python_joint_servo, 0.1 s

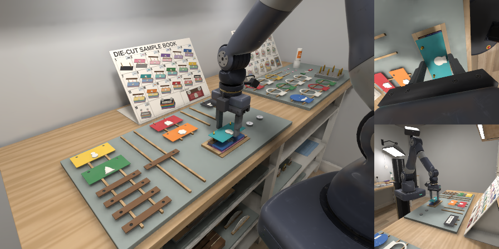R joints -10 36 103 0 41 79, 445 68 69, 0 0 -100, -93 -36 0, 57. Torso joints 499. Base. Camera -64 402 428, 81 -31 -50, -37 -93 -2
arm.servo_j([-0.171, 0.632, 1.790, 0.003, 0.717, 1.372])
arm.gripper.move(0.057)
torso.move(0.499)
base.move(0.000, 0.000, 0.000)

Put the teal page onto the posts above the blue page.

arm.servo_j([-0.171, 0.664, 1.796, 0.004, 0.679, 1.372])
arm.gripper.move(0.054)
